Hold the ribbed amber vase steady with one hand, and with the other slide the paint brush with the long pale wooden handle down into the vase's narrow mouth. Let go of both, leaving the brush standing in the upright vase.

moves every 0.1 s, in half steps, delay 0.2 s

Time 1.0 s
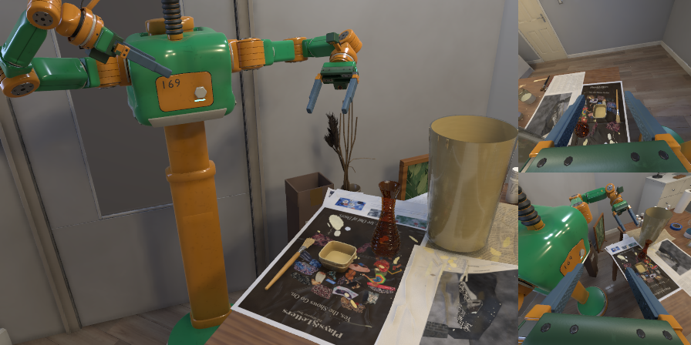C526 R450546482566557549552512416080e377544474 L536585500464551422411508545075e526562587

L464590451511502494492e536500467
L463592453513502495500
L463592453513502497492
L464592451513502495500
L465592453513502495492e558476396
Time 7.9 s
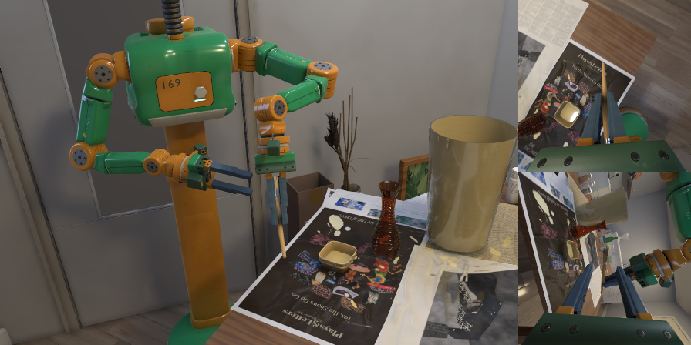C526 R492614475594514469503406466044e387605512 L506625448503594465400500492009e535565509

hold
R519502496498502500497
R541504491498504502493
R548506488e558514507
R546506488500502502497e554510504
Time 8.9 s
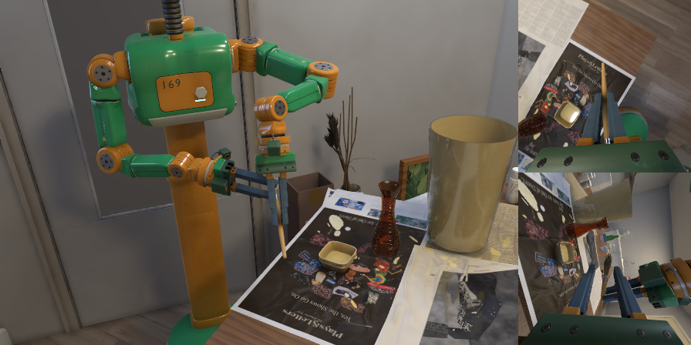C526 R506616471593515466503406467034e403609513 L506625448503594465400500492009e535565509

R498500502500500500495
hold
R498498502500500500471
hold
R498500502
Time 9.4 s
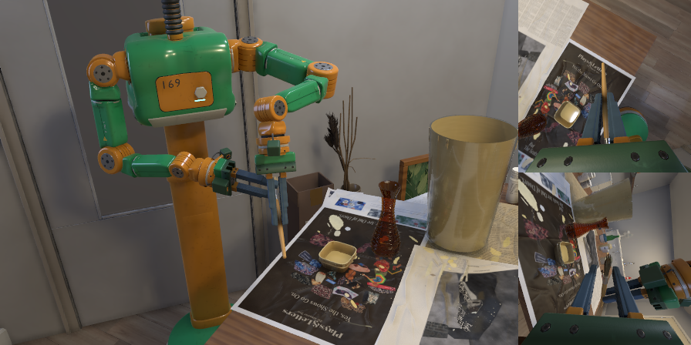C526 R507616471593515466504406467019e404609513 L506625448503594465400500492009e535565509

hold
hold
hold
L498498502500500500527
hold
hold
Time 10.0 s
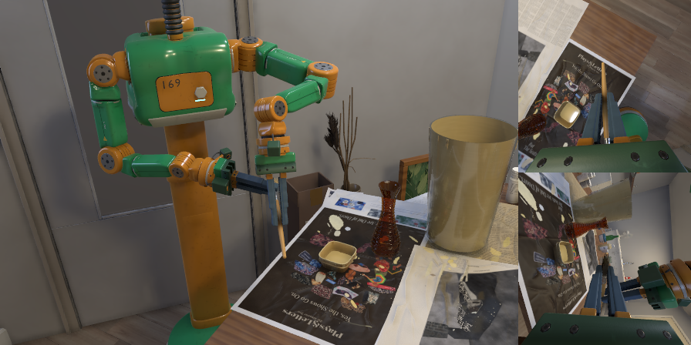C526 R507616471593515466503406467008e404609513 L506625448503594466400500492009e535565509

L498498502
L500486508500500498504
L504464519
L515450534496500499500
L535450547488500499500
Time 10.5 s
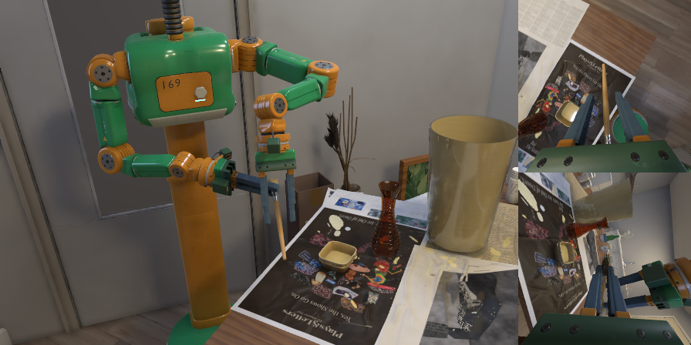C526 R507616471593516466504406467008e404609513 L507623449503594466400500492040e535565510

R490490506 L557460556480500500509
R477474511500500498500e486502517 L577476562474500498500
R473462512509498498500e489502524 L584492566474500496507
R481456512519496498500e504502519 L586504564476500497500
R492448510529496498500e523502509 L587510560476500497507
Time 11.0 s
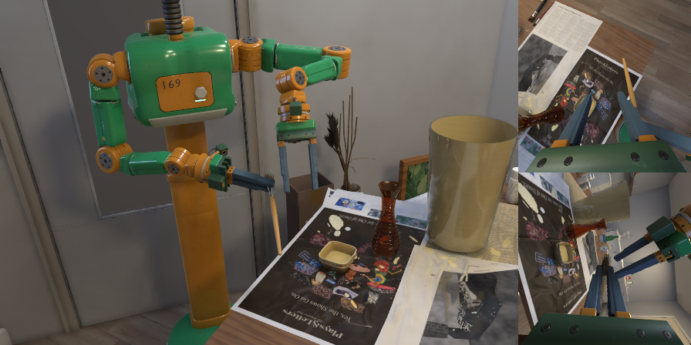C526 R504613472593516467504406465008e402609515 L521612462503586450400499492056e547560530

R499438506533496497500e537500498 L588514558476500497500
R505430503533496497500e551496484 L586518558478500497507
R512424501535496499500e563492473 L586522558478500497500
R510440500527498500500e542490456 L568516544482500496500
R504474501512500501500e491490441 L535506520491500496500
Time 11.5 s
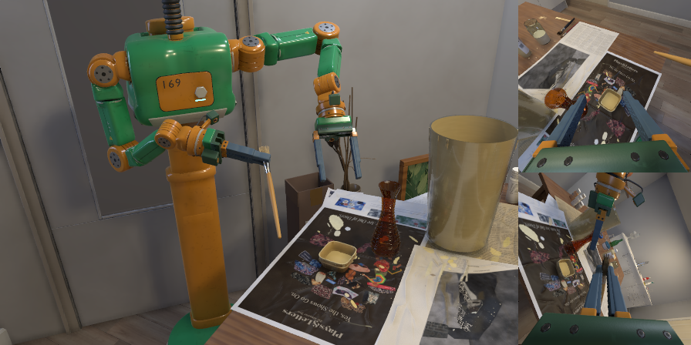C526 R503597474594523476504420440008e409609516 L545616478504573432400499493070e544551563

R496496499e458488431
R493502496e452482428
R494504499500500500500e457474427 L494498501500498500500
R496502499e462466430
Re469460434
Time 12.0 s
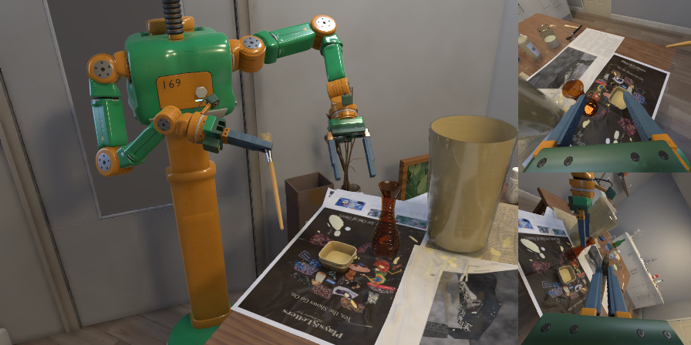C526 R505591474595525479505426433008e408605500 L552618482505568427400500493070e542547567

R496502499e474456439
R496500499502502500500e481452445 L498500500500500500503
R500488498506502499500e497458456 L507504506496502499500
R507472497512500501500e513470468 L525510516490500500500
R510464500516498501500 L538512521488498499500e508478471
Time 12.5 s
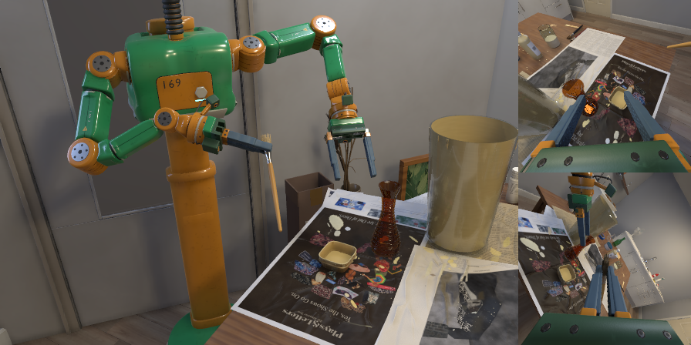C526 R505591474595525479505426433008e400595483 L552618482505568427400500492073e542548568

R512462501516498500500 L538512521488500497500e508482473
R515456497518500500500 L540516521484500497500
R524438495524500501500 L545522518478500497500
R533424497533500501500e554440467 L545528510478500497500
R538422496534500501500e555432471 L531534497486500499500
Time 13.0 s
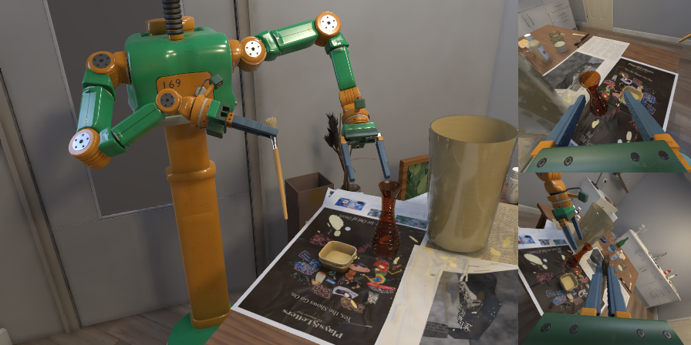C526 R509580473594529485507439421008e405587475 L563622488506557418400500493073e544545562

R539424492534500501500 L517530487
R539430492534502503500 L506516491
R538438496534502503500
R535448498534502503500
R534458495530502504500
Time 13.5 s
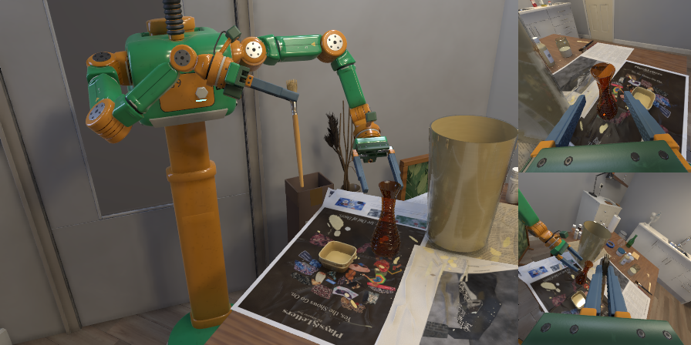C526 R520561471593537497510468406008e421569469 L569629486506550414400500493073e547555557

R529472496526504504500
R523484497524504503500
R517490496520502502500
R509496498514502503500
R502498500
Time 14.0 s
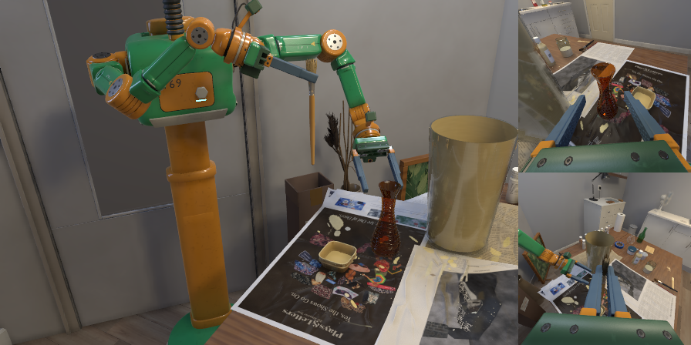C526 R529553471591542507510495401008e432558472 L569629487506550414400500493073e547555557

hold
hold
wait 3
R493500503
hold
R496500501
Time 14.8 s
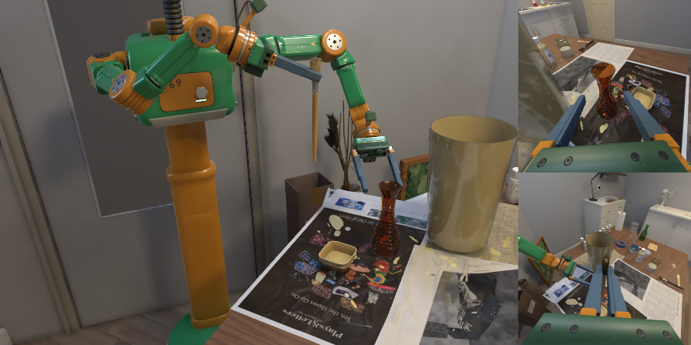C526 R531552470590542508509500400008e434556473 L569629486506550414400500493073e547555557

hold
hold
L498512481498500500497
L499526459498500500490
L499532451
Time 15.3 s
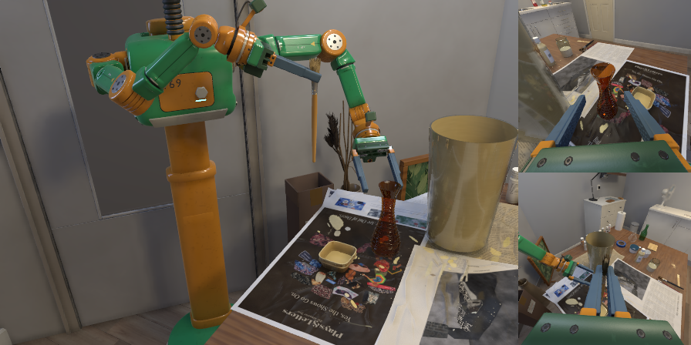C526 R530552470590542508509500400008e434556473 L569629486506550414400500493073e547555557

L501532451500500498491
L499526457
L499518467
L500508484
hold
